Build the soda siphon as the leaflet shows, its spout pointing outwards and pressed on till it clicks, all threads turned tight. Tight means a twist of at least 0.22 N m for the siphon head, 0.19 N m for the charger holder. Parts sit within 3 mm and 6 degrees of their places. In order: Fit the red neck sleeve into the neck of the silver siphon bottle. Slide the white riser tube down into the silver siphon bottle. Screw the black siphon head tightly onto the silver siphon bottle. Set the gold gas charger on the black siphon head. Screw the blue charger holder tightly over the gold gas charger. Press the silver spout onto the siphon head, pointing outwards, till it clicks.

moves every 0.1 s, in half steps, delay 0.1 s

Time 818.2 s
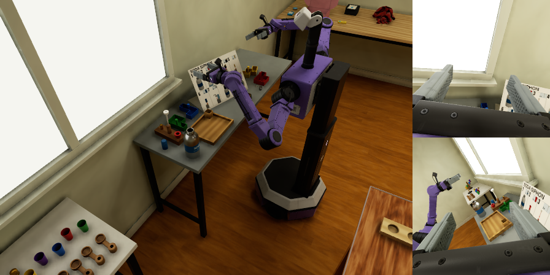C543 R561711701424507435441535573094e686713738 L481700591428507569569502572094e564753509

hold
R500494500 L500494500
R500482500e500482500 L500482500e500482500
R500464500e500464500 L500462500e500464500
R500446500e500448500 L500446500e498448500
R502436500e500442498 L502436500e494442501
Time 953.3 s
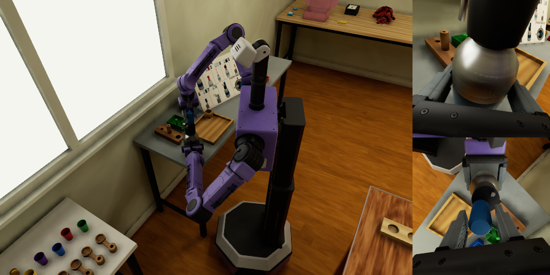C543 R465751554500600500408500460047e523660601 L463792553486526596599500514088e478763418

R500500500500374500500
R500500500500372500500e473552554
R500500500500372500500
R500500500500372500500e476554544
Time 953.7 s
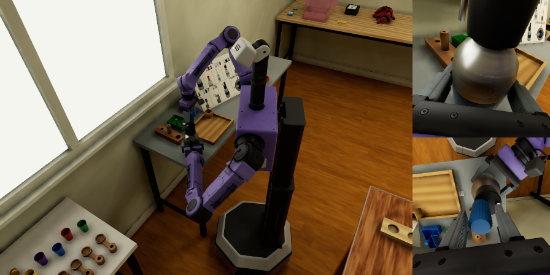C543 R465751554500600500461500408047e519668611 L463792553486526596599500514088e479763418

R500500500500372500500
R500500500500372500500e478552535
R500500500500372500500
R502500500500372500500
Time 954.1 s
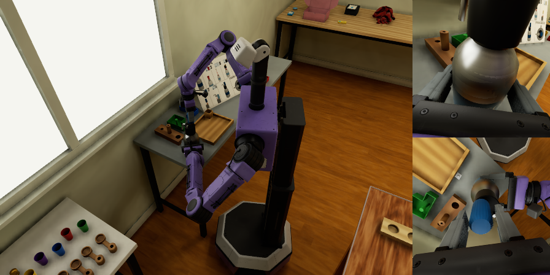C543 R465751554500600500536500407047e515677618 L463792553486526596599500514088e478763418

R502500500500372500500e483546524
R500500500500372500500
R500500500500372500500
R500500500500372500500e484544516
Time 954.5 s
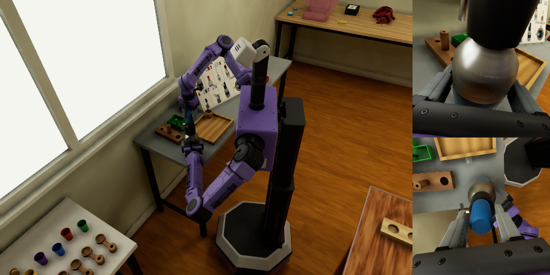C543 R465751554500600500591500459047e512685622 L463792553486526596599500514088e478763418

R500500500500372500500
R500500500500372500500
R500500500498372500500e485544512
R500500500498372500500
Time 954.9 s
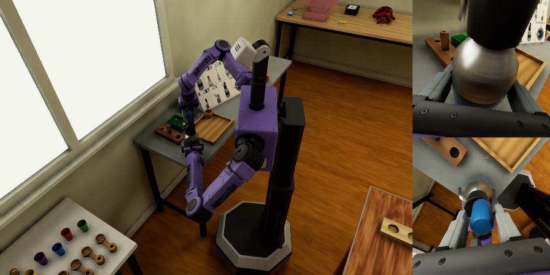C543 R465751554500600500594500534047e509692625 L463792553486526596599500514088e478763418

R500502500500372500500
R500500500500372502500e487540508
R502500500500372502500
R502500500500372500500
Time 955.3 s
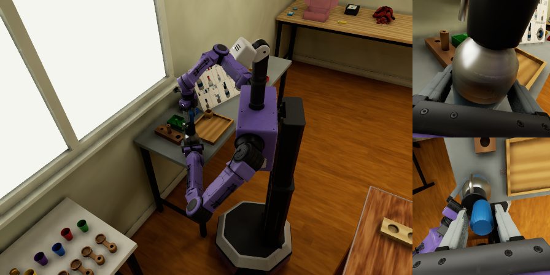C543 R465751554500600500544500590047e507699626 L463792553486526596599500514088e478763418

R500500502500372500500e488540504
R500500500500380500500
R500500500500414500500
hold
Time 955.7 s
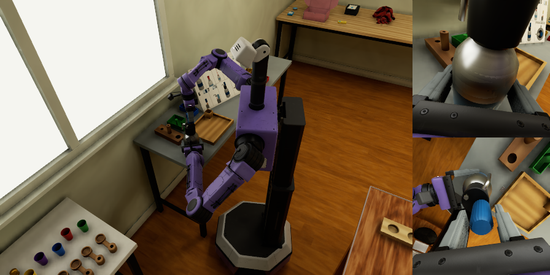C543 R465751554500600500469500595047e505706627 L463792553486526596599500514088e479763418

hold
R500500500500498500478
hold
hold
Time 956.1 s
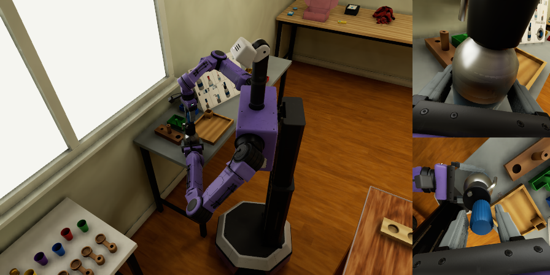C543 R465751554500600500451500587036e504707627 L463792553486526596599500514088e478763418

hold
R500500500500508500500
R500500500500544500500
R500502500500584500500e508480501
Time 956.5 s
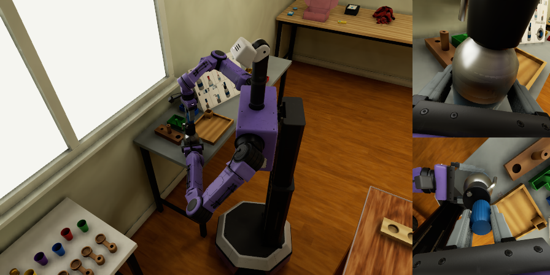C543 R465751554500600500454500589033e504707627 L463792553486526596599500514088e478763418

R500502500500614500500
R500502500500624500500
R500502500500628500500e512466498
R502502500500628500500
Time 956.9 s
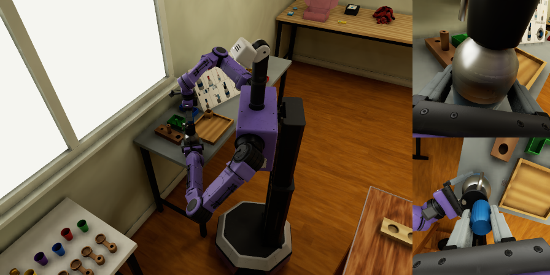C543 R465751554500600500518500598033e506702627 L463792553486526596599500514088e478763418

R500502498500628500500
R500502498500628500500e513462494
R500502498500628500500
R500502498498630500500
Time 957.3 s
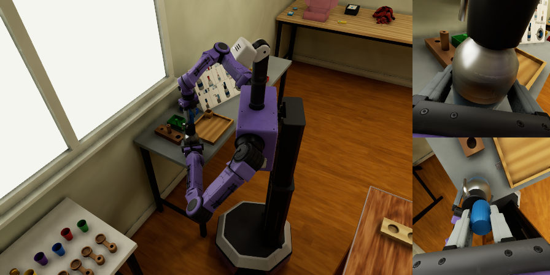C543 R465751554500600500581500558033e508696626 L463792553486526596599500514088e479763418

R500502498498630500500e515462490
R500502498500628500500
R500502498500628500500e512464486
R500502498500628500500
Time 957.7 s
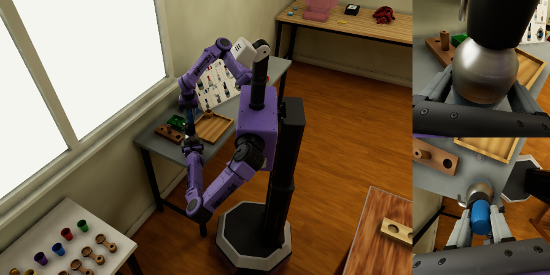C543 R465751554500600500599500485033e511689624 L463792553486526596599500514088e479763418

R500502500500628500500
R498502500500628500500e517456480
R498502500500628500500
R498502498500630500500e517456474
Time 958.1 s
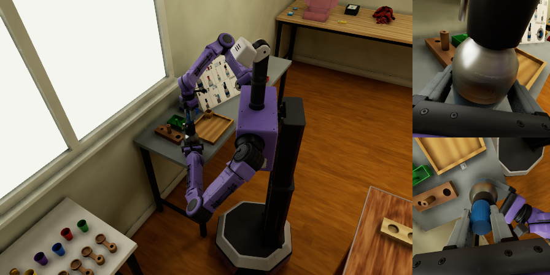C543 R465751554500600500560500420033e514681621 L463792553486526596599500514088e478763418

R498502498500630500500
R498502500500628500500e520452465
R498502500500628500500
R500502500500628500500e523452457
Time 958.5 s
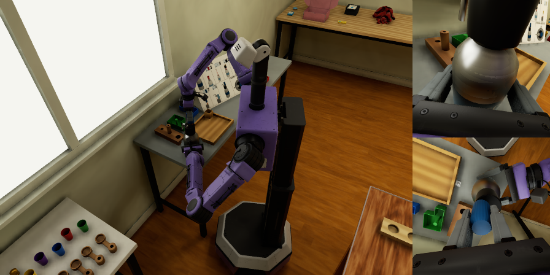C543 R465751554500600500487500401033e517673615 L463792553486526596599500514088e478763418

R500502500500628500500
R500502500500628500500e523454448
R498502500500628500500
R498500500500622500500e522458441
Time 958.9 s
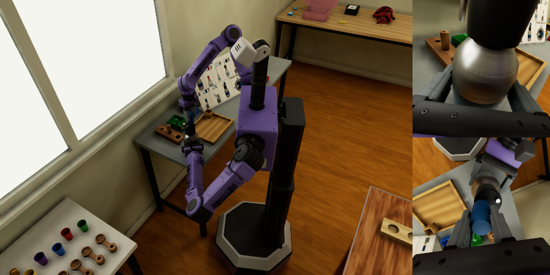C543 R465752554500600500422500438033e521664607 L463792553486526596599500514088e478763418

R498500500500586500500
R498500500500544500500
hold
hold
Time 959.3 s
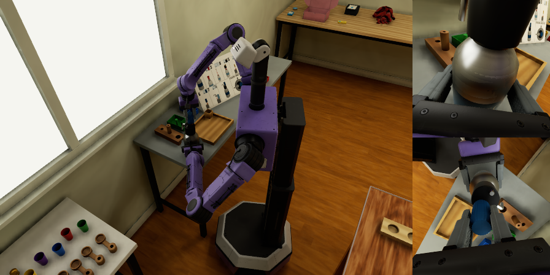C543 R465752554500600500402500480033e524659599 L463792553486526596599500514088e478763418

hold
R500500500500500500514
hold
hold
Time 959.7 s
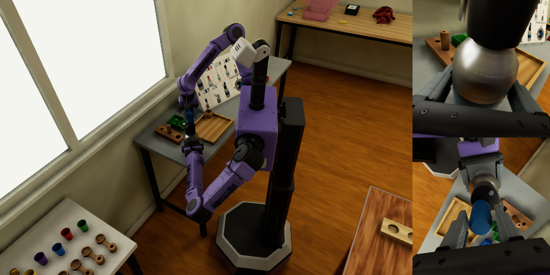C543 R465752554500600500402500481047e524659599 L463792553486526596599500514088e478763418

hold
R500500500500492500500
R500500500500456500500
R500500500500416500500e484530545
R502500500500388500500
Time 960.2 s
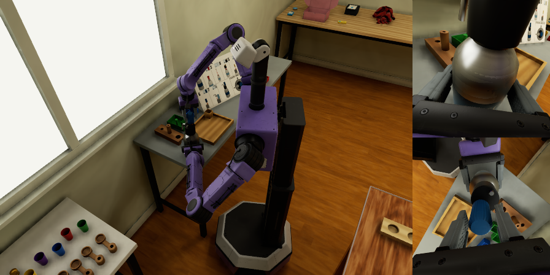C543 R465752554500600500404501474047e524659600 L463792553486526596599500514088e478763418

R500500502500376500500e474550562
R500500500500372500500
R500500500500372500500
R500500500500372500500e476552548
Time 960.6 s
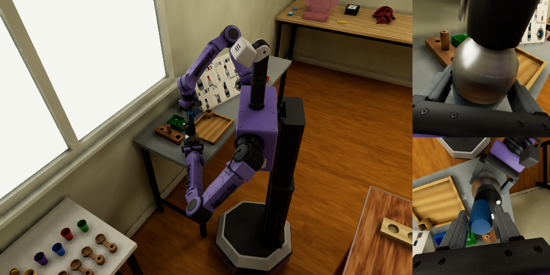C543 R465752554500600500452501412047e519669611 L463792553486526596599500514088e478763418

R500500500500372500500
R500502500500372500500
R500502500500372500500e480550535
R500500500500372500500
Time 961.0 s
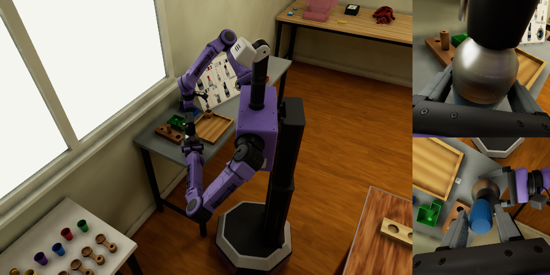C543 R465752554500600500518500402047e516675617 L463792553486526596599500514088e478763418

R500500500500372500500e482550529
R500500500500372500500
R502500500500372500500e483548522
R502500500500372500500
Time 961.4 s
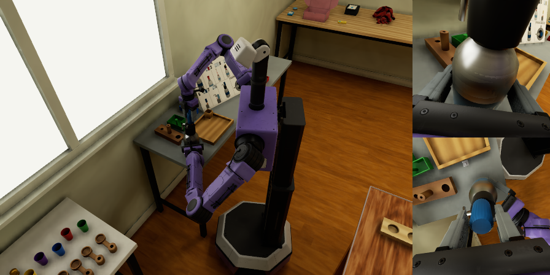C543 R465752554500600500582500442047e512684622 L463792553486526596599500514088e478763418

R500500500500374500500
R500500500500372500500e486542514
R500500500500372500500
R500500500500372500500
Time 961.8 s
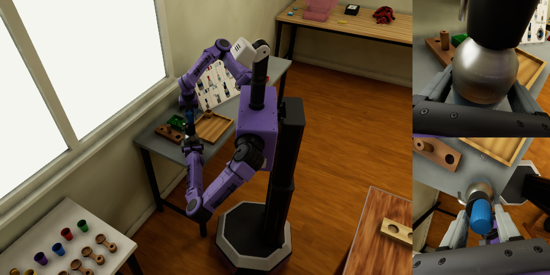C543 R465752554500600500599500515047e510691624 L463792553486526596599500514088e478763418

R500500500500372500500e487540510
R500500500500372500500
R500502500500372500500
R500500500500372500500e484542504
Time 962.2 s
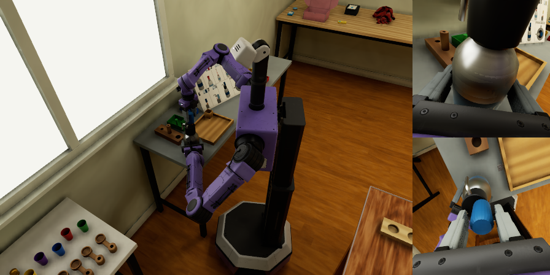C543 R465752554500600500560500580047e507698626 L463792553486526596599500514088e478763418

R502500500500372500500
R502500500500372500500
R500500500498380500500
R500500500498414500500
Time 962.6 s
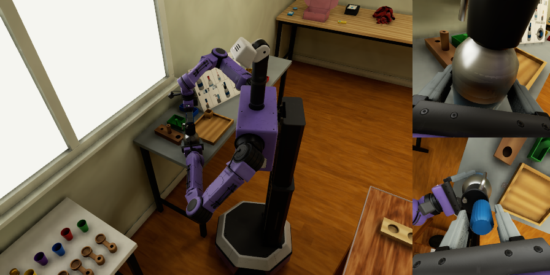C543 R465752554500600500487500599047e505705627 L463792553486526596599500514088e478763418

hold
hold
R500500500500498500479
hold
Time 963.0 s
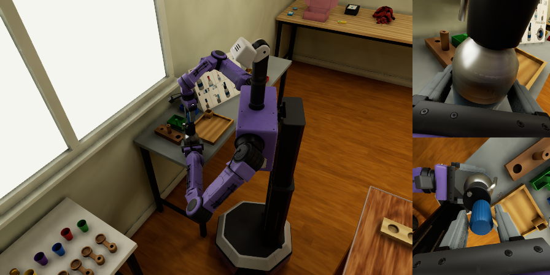C543 R465752554500600499452501588047e504707627 L463792553486526596599500514088e478763418

hold
hold
R500500500500506500492e500504502
R500500500502542500500e500496500
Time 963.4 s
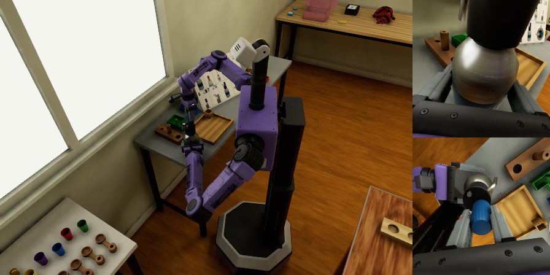C543 R465752554500600499452501588033e504707627 L463792553486526596599500514088e478763418

R500500500502582500500
R500500500500612500500
R502502500500624500500
R500502500500626500500e512462496
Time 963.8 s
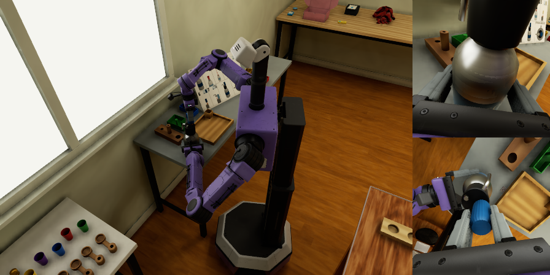C543 R465752554500600499498501600033e506703627 L463792553486526596599500514088e478763418

R500500500500626498500
R500500500500626498500
R500500500500626498500e511464492
R502500498500628498500
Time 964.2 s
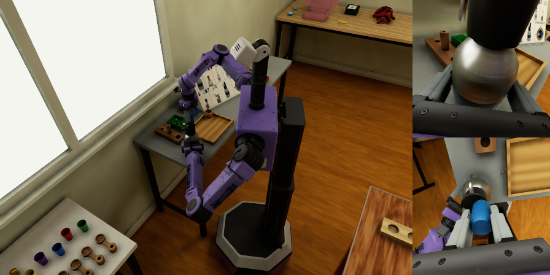C543 R465752554500600500567501574033e508696626 L463792553486526596599500514088e478763418

R500500498500628498500e511466490
R500500498500626500500
R500502498500626500500
R500502498500626500500e514460486
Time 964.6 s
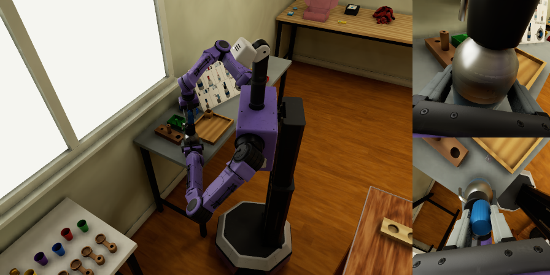C543 R465752554500600500599500516033e510691625 L463792553486526596599500514088e478763418

R500502500498626500500
R500502500498626500500e514464484
R500502498498626500500
R500500498500628500500
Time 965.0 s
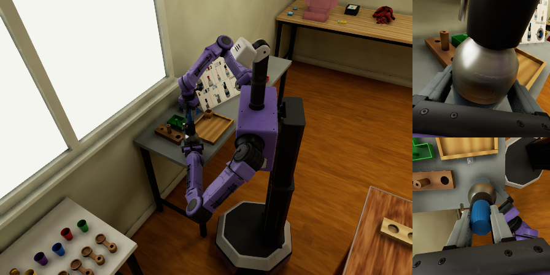C543 R465752554499600500583501444033e513684622 L463792553486526596599500514088e478763418

R498500498500628498500e517456474
R498500498498628500500
R498502498498626500500
R500502498498626500500e520452465
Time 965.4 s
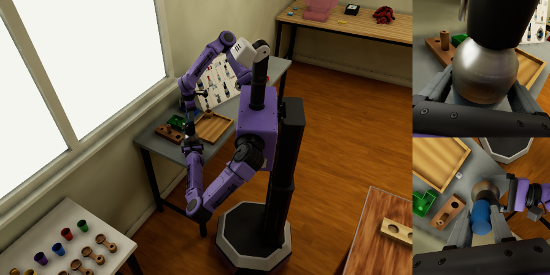C543 R465752554500600501521501402033e515676617 L463792553486526596599500514088e478763418

R500502498500624500500
R498500498500618500500e519458461
R498500500498606500500
R498500500498588500500
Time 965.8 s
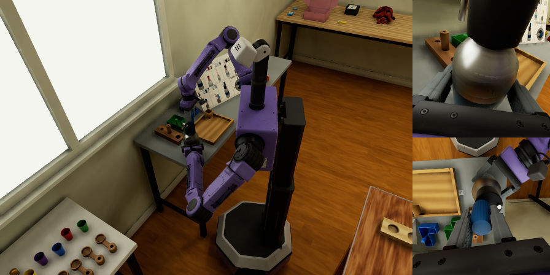C543 R465752554500600501449501414033e519667610 L463792553486526596599500514088e479763418

R498500500500572500500
R498500498500554500500e509480477
R498500500500540500500
R500500500500524500500
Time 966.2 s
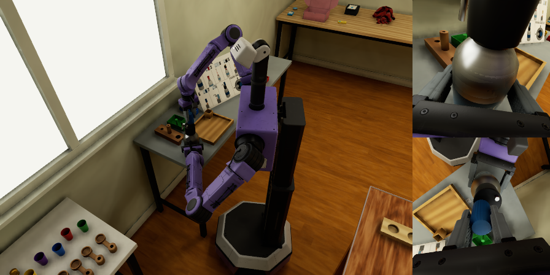C543 R465752554500600501416501445033e522663605 L463792553487526596599500514088e478762418

hold
R500500500500506500500
R500500498
hold
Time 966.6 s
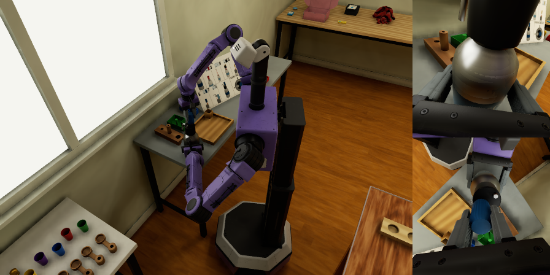C543 R465752554500600500411500454033e522662604 L463792553487526596599500513088e478762418

R500500498500502500519
hold
hold
hold
